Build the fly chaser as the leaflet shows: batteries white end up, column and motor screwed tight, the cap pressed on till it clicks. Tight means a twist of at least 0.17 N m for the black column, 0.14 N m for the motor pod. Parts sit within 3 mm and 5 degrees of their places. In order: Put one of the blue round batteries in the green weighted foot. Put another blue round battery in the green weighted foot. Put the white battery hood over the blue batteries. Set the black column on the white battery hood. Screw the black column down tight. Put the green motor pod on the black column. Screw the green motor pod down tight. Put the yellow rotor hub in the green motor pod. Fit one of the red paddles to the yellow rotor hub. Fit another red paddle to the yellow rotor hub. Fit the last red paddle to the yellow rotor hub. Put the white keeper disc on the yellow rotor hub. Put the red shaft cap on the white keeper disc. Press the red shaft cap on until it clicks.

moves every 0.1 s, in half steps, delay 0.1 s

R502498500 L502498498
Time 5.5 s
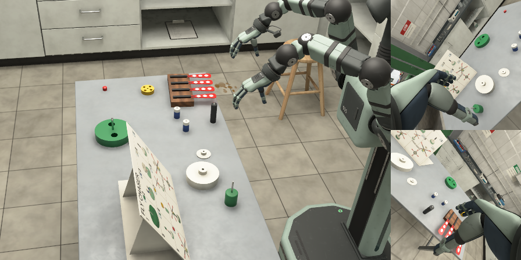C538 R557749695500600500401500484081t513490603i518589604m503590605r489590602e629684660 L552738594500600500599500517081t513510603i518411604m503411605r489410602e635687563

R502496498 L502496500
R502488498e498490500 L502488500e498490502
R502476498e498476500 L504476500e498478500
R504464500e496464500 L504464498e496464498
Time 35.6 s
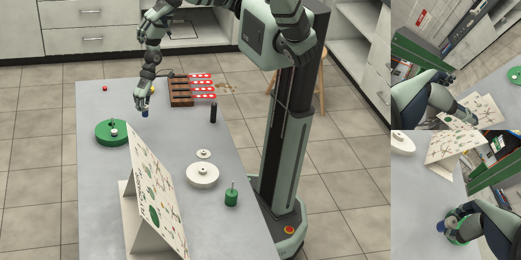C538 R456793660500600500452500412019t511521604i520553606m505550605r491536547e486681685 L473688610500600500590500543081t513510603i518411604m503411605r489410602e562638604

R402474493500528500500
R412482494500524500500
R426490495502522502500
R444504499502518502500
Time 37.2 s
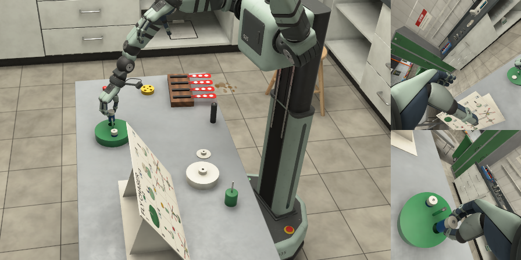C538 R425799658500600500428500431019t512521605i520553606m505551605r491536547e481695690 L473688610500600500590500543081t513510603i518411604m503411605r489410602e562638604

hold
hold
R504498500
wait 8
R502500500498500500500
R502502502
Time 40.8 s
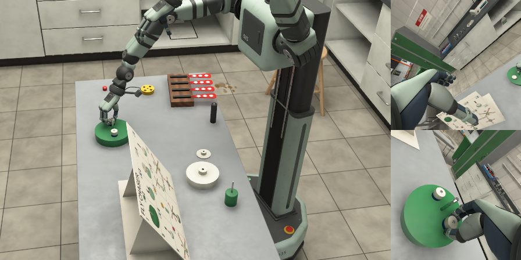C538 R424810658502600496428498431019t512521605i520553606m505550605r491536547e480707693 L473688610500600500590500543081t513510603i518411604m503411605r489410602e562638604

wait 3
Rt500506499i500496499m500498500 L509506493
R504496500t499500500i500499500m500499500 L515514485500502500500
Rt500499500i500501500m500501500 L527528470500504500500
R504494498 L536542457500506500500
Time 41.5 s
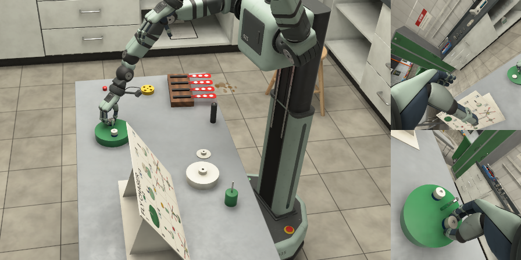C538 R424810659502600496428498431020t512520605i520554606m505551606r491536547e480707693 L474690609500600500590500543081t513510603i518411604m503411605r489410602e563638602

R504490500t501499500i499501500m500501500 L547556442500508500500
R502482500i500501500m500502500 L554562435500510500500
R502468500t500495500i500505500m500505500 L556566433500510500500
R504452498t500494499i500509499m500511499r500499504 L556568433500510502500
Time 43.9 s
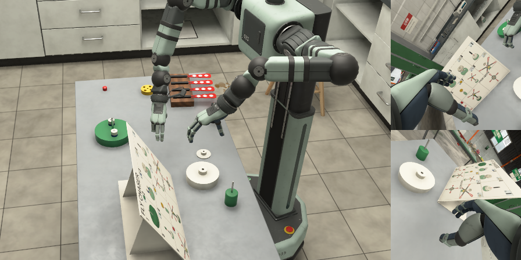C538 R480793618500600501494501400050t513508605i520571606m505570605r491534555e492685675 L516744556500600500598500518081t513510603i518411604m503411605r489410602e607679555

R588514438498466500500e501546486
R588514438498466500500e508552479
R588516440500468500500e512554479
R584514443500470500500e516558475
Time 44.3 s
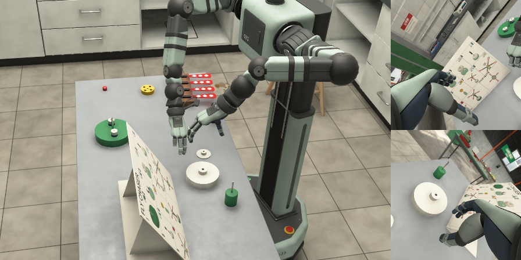C538 R498797604500600500519500402050t513508605i520571606m505570605r491534555e493693672 L516744556500600500598500518081t513510603i518411604m503411605r489410602e607679555

R573512450500474500500e518554478 Le498500500
R558510461498478500500e520546480
R537504473498484500500e515534485
R523504486e511526489
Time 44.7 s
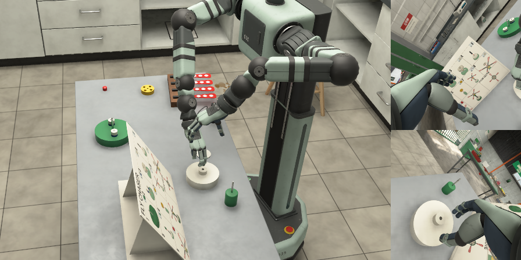C538 R513800593500600500538500407050t513508605i520571606m505570605r491534555e496704667 L516743556500600500598500518081t513510603i518411604m503411605r489410602e607679555

R511500495500496502500
R504498500
R502500504500500500500
hold
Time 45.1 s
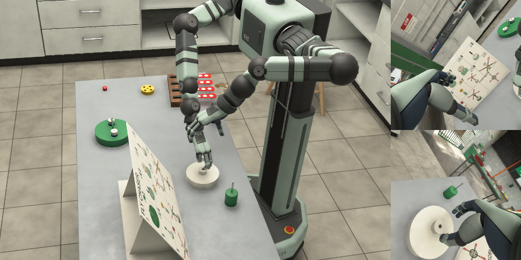C538 R516800591499600500542500409050t513508605i520571606m505570605r491534555e498706666 L516743556500600500598500518081t513510603i518411604m503411605r489410602e607679555

hold
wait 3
R499498506 L501496506
hold
L502496504
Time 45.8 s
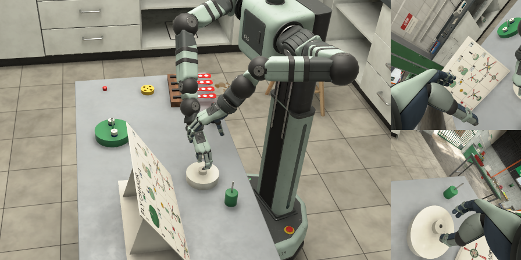C538 R516801591500600500541500409050t513508605i520571606m505570605r491534555e498706666 L516743557500600500598500518081t513510603i518411604m503411605r489410602e607679555

hold
hold
R500504502
R500510502
R502520502
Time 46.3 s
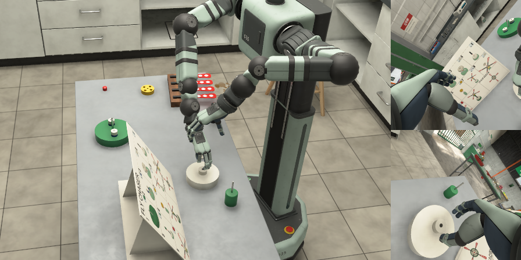C538 R516801591500600500541500409050t513508605i520571606m505570605r491534555e498706666 L516743557500600500598500518081t513510603i518411604m503411605r489410602e607679555

R502528500
R502530500e508538499
R502530502e506540503
R500526504e506534503
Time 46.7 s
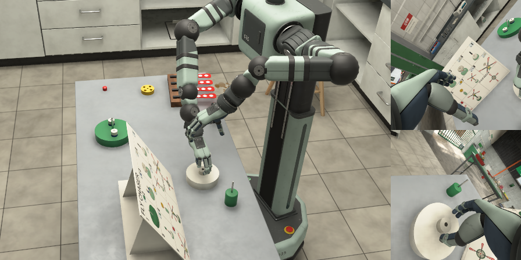C538 R516807591500600500541500409050t513508605i520571606m505570605r491534555e499712666 L516743557500600500598500518081t513510603i518411604m503411605r489410602e607679555

R502520504e506526501 L502498504
R502512502
R502508502
hold
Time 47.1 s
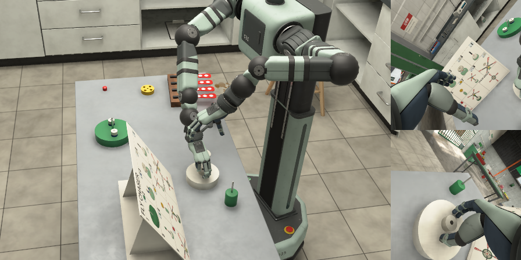C538 R516811591500600500541500409050t513508605i520571606m505570605r491534555e500717666 L516743557500600500598500518081t513510603i518411604m503411605r489410602e607679555

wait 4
Rt500503500i500497500m500497500
Rt500505500i500495500m500495500
Rm500495500
Rt500504500i500495500m500495500
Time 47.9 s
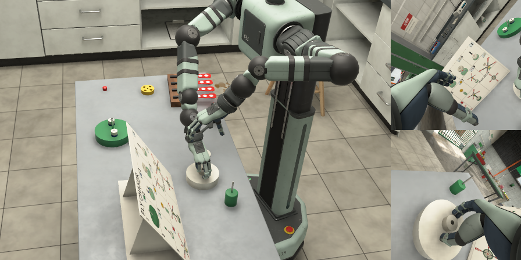C538 R516812591500600500541500409046t513510605i520568606m505568605r491534555e500717666 L516743557500600500598500518081t513510603i518411604m503411605r489410602e607679555

Rt500504500i500495500m500495500
Rt500504500i500494500m500495500
Rt500504500i500494500m500495500
Rt500504500i500494500m500495500
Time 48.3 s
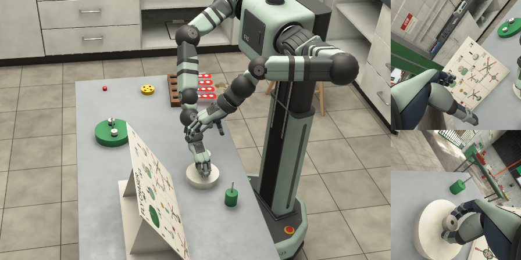C538 R516812591500600500541500409035t513515605i520562606m505562605r491534555e500717666 L516743557500600500598500518081t513510603i518411604m503411605r489410602e607679555

Rt500505500i500494500m500495500
Rt500505500i500494500m500495500
Rt500501500i500499500m500495500
Rm500495500
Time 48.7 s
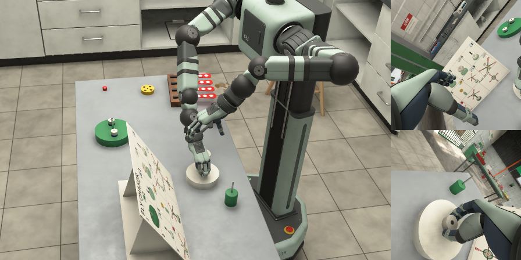C538 R516812591500600500541500409027t513518605i520557606m505557605r491534555e500717666 L516743557500600500598500518081t513510603i518411604m503411605r489410602e607679555

Rt500503499i500497499m500499500
Rt500508499i499494499m500499499
Rt501512497i499493498m500498498r500500498
Rt501511498
R500496502t501511498m500497499r500500498
R500494502r500500498
R500486502i499493499r500500498
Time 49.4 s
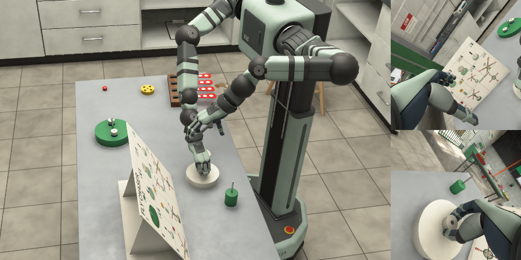C538 R516812591500600500541500409024t513519605i520556606m505554605r491534554e500717666 L516743557500600500598500518081t513510603i518411604m503411605r489410602e607679555

R502478502m500496499r500500498
R498470504t501511498r500500498
R491464509500504500500i499492498r500500498
R478460518500510500500t501512497r500500498
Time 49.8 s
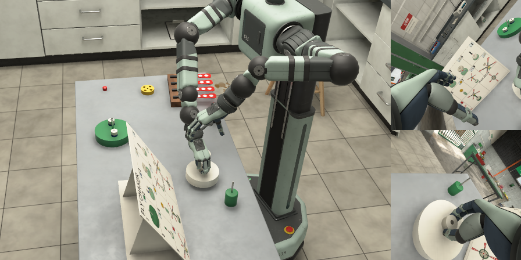C538 R516808591500600500541500409023t513519605i520556606m506554605r491534551e499714667 L516743557500600500598500518081t513510603i518411604m503411605r489410602e607679555

R465458527500516500500t501513497i499491497m499495498r500501498
R448456537500524500500r500501498
R434454546500530500500r500501498
R423454553500534500500t502513497
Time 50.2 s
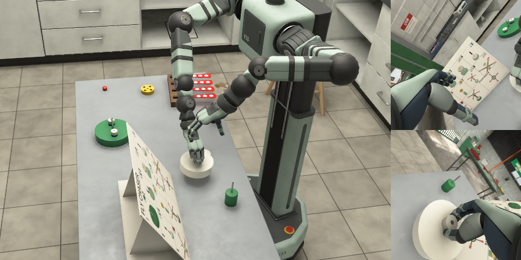C538 R509800596500600500531500405023t512519605i520556606m505554605r491535549e492706672 L516743557500600500598500518081t513510603i518411604m503411605r489410602e607679555

R418456559500538500500
R416460561500538500500e462470567
R414466562500538500500
R412472562500538500500
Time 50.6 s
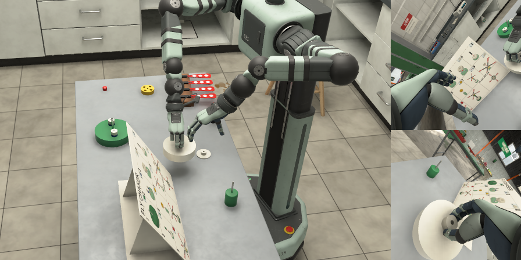C538 R492791607500600500505500400023t512519605i521556606m505553605r491535547e483697685 L516743557500600500598500518081t513510603i518411604m503411605r489410602e607679555

R410476562500538500500
R410480562500538500500
R410482564500538500500
R410484566502538500500
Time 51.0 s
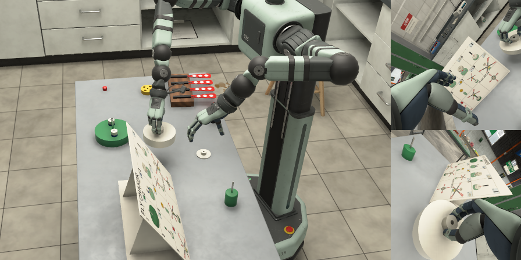C538 R473786619500600500477500403023t512519605i521556606m505553605r491535547e478692698 L516743557500600500598500518081t513510603i518411604m503411605r489410602e607679555

R408484564502538500500e490498547
R410484562500538502500
R410486564500538502500
R410484564500538500500
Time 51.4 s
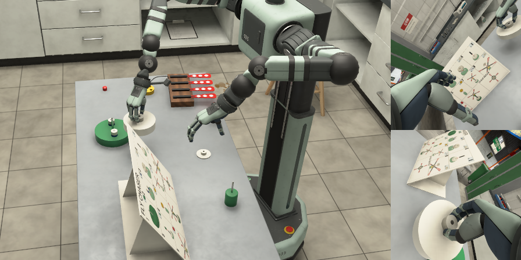C538 R454783632500600500451500413023t512519605i521556606m505553605r491535547e476691709 L516743557500600500598500518081t513510603i518411604m503411605r489410602e607679555

R412484562500538500500
R423490555500532500500
R436496546500526502500
R453502534500520502500
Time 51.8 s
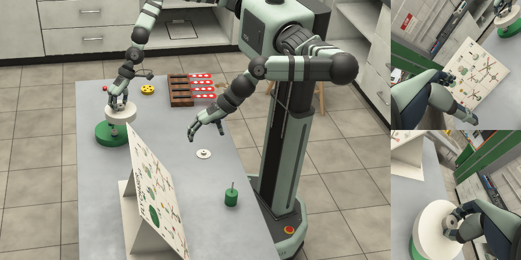C538 R435780644500600500430500428023t512519605i521556606m505553605r491535547e475690715 L516743557500600500598500518081t513510603i518411604m503411605r489410602e607679555

R472508524500514500500
R487514513
R495518506500502500500
R500514502
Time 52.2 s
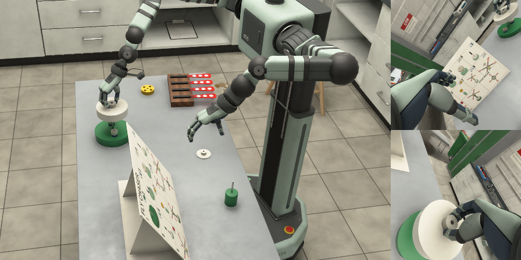C538 R428782650500600500423500436023t512519605i521556606m505553605r491535547e475692716 L516743557500600500598500518081t513510603i518411604m503411605r489410602e607679555

R502508502
R502504502
hold
hold
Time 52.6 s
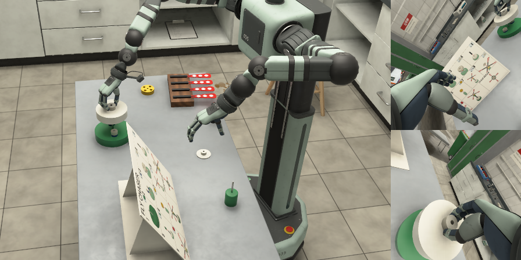C538 R427785650500600500423500436023t512519605i521556606m505553605r491535547e475694715 L516743557500600500598500518081t513510603i518411604m503411605r489410602e607679555

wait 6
R502502502t503513497m501496499r500501499
R502506502
R502514504
R502518504498500500500
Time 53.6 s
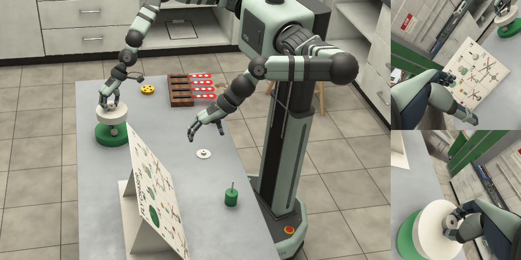C538 R428786649500600500423500436023t513519605i521556606m505553605r491536547e475694715 L516743557500600500598500518081t513510603i518411604m503411605r489410602e607679555

R501524506
R499526506498500500500
R500524504498500500500
R500522504498500498500
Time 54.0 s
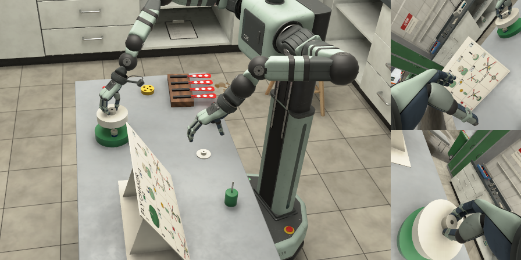C538 R427791650500600499423500436023t514519605i521556606m506553605r491536546e475698714 L516743557500600500598500518081t513510603i518411604m503411605r489410602e607679555

R502518502
R502514502498500500500e500520502
R502512502
R500508504
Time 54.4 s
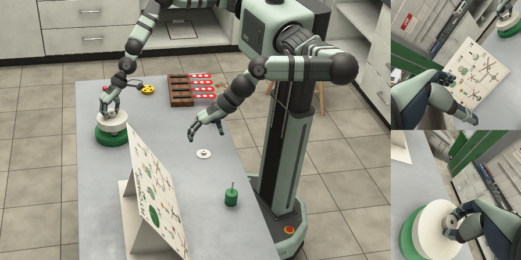C538 R427795650501600498423500436023t514519605i521556606m506553605r491536546e474701714 L516743557500600500598500518081t513510603i518411604m503411605r489410602e607679555

R502506504
R502504502
hold
hold
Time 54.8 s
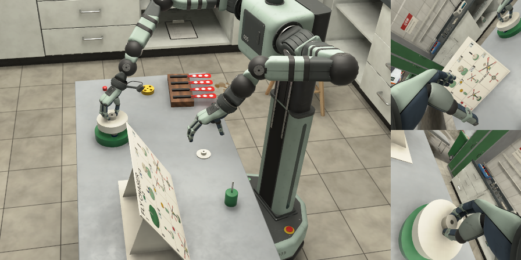C538 R427797650501600498423499436023t514519605i521556606m506553605r491536546e474703714 L516743557500600500598500518081t513510603i518411604m503411605r489410602e607679555

hold
hold
hold
R502502502
R502508502
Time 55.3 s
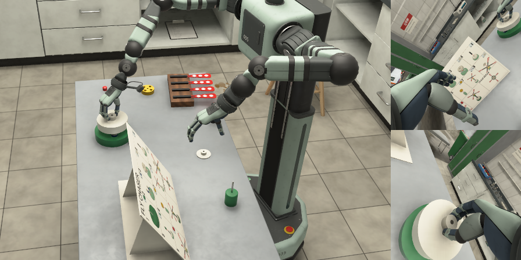C538 R427797650501600498423499436023t514519605i521556606m506553605r491536546e475703714 L516743557500600500598500518081t513510603i518411604m503411605r489410602e607680555

R502516502
R502522502
R502526504
R502518502
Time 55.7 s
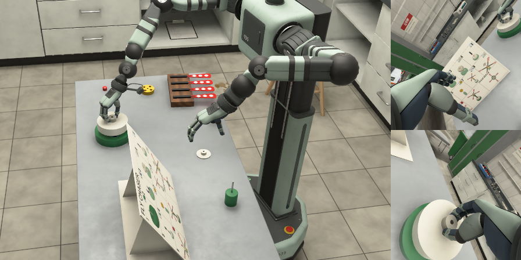C538 R427800650501600498423499436023t514519605i521556606m506553605r491536546e475706713 L516743557500600500598500518081t513510603i518411604m503411605r489410602e607680555

R502508502
R502504502
hold
hold
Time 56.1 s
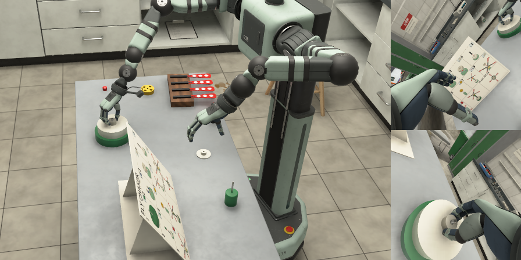C538 R427803650501600498423499436023t514519605i521556606m506553605r491536546e475708712 L516743557500600500598500518081t513510603i518411604m503411605r489410602e607680555

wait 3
Rt500507499i499496499m500498499
Rt500499500i500499500m500499500
Ri500501500m500501500
Rm500501500
Rt500499500i500501500m500502500
Ri500502500m500502500
Rt500495500i500506500m500506500
Rt500492499i499511499m500511500r500499504
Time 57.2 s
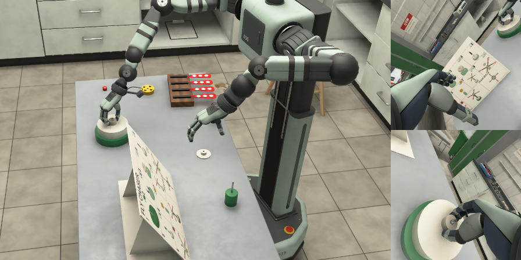C538 R427803650501600498423499436028t513516605i521558606m506555605r491536546e475708712 L516743557500600500598500518081t513510603i518411604m503411605r489410602e607679555

Rt499488499i499511499m500512500r500499505
R502498502t499493500i499507500r500500505
Rt499498500i500502500r500499505
Rt500503500m499502500
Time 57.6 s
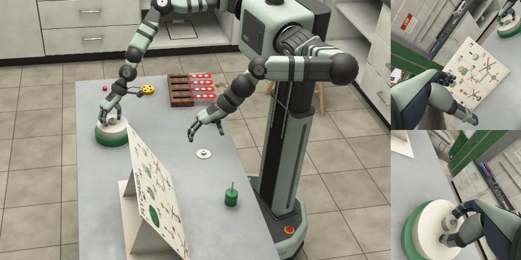C538 R427803650501600498423499436050t513506604i520569605m506567605r491536551e475708712 L516743557500600500598500518081t513510603i518411604m503411605r489410602e607679555

Rr500499503
Rr500499502
R502494502
R502490502
R502480502
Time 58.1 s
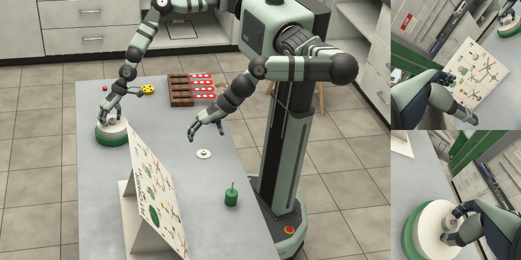C538 R427803650501600498423499436047t513509604i520568605m505568605r491534555e475708712 L516743557500600500598500518081t513510603i518411604m503411605r489410602e607679555

R502468502
R504456502500498500500
R512450505500494500500
R525454508500486500500
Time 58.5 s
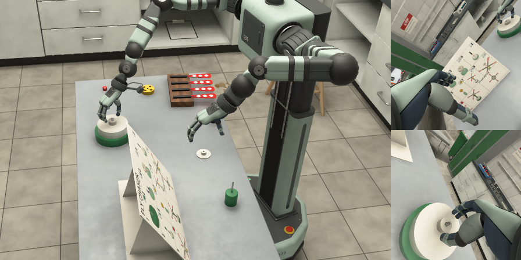C538 R427797650501600498423499436047t513509604i520568605m505568605r491534555e475703714 L516743557500600500598500518081t513510603i518411604m503411605r489410602e607680555

R541462514500474500500
R560472520500460500500e502472548
R580484525500446500500
R594490527498438500500
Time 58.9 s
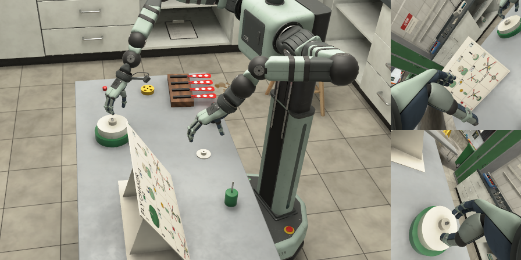C538 R435789652501600499436500423047t513509604i520568605m505569605r491534555e475695721 L516743557500600500598500518081t513510603i518411604m503411605r489410602e607679555

R604496530498434500500
R606498530500432500500
R608498530500430500500
R606498528500430500500e505488516
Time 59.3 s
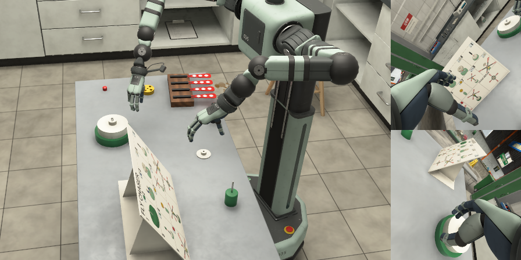C538 R456788658501600499478499402047t513509604i520568605m505569605r491534555e476690731 L516743557500600500598500518081t513510603i518411604m503411605r489410602e607679555

R606498530500428500500
R606498530500428500500
R606498530500430500500
R608500530500432500500
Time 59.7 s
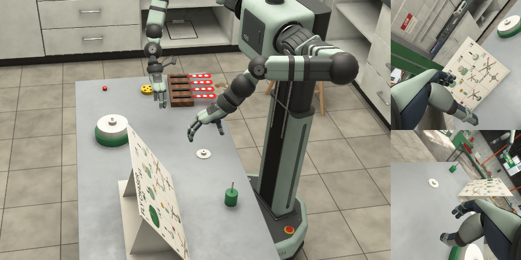C538 R478788664501600499529499404047t513509604i520568605m505569605r491534555e477687733 L516743557500600500598500518081t513510603i518411604m503411605r489410602e607679555

R606498530500430500500
R606498530500430500500
R604498530500432500500e501486448
R604498530500432500500e501490442
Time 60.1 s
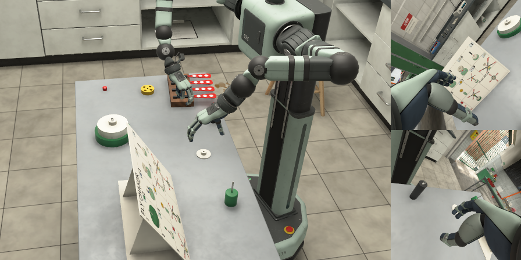C538 R500788670501600500572500430047t513509604i520568605m505569605r491534555e477682725 L516743557500600500598500518081t513510603i518411604m503411605r489410602e607679555

R602498529500434500500
R592500527500440500500
R576500523500450500500
R557498517500464500500
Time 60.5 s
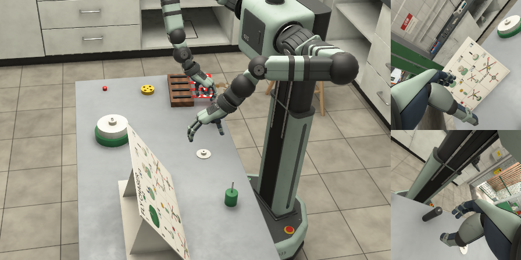C538 R521788676500600500596500471047t513509604i520568605m505569605r491534555e478680712 L516743557500600500598500518081t513510603i518411604m503411605r489410602e607679555

R537498513500476500500
R519500508498488500500
R508500505498496500500
hold
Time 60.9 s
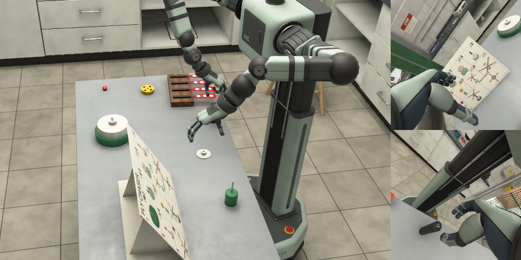C538 R529788678500600500599500490047t513509604i520568605m505569605r491534555e479680704 L516743557500600500598500518081t513510603i518411604m503411605r489410602e607679555

hold
hold
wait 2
R500504502
R500510504
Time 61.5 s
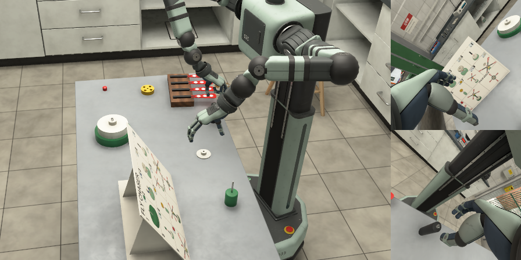C538 R529788679500600500600500490047t513509604i520568605m505569605r491534555e479680704 L516743557500600500598500518081t513510603i518411604m503411605r489410602e607679555

R499518506
R501526506
R500536504
R500540504
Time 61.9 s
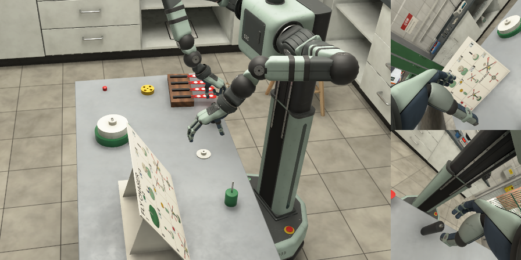C538 R529791679500600500600500490047t513509604i520568605m505569605r491534555e479683703 L516743557500600500598500518081t513510603i518411604m503411605r489410602e607679555

R500544504
R502546504
R502542502
R500534502
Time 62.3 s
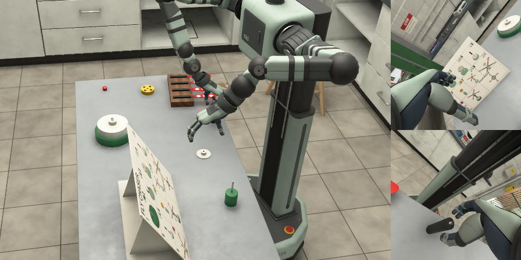C538 R529799679500600500600500490047t513509604i520568605m505569605r491534555e478692700 L516743557500600500598500518081t513510603i518411604m503411605r489410602e607679555

R500524502
R502514504
R502506502
hold
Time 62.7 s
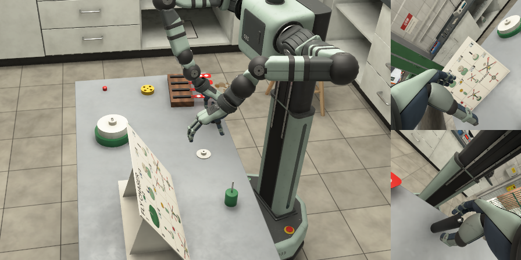C538 R529806679500600500600500490047t513509604i520568605m505569605r491534555e477697699 L516743557500600500598500518081t513510603i518411604m503411605r489410602e607679555

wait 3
Rt500504500i500496500m500497500
Rt500505500i500495500m500495500
Rt500505500i500495500
Rt500504500i500495500m500495500
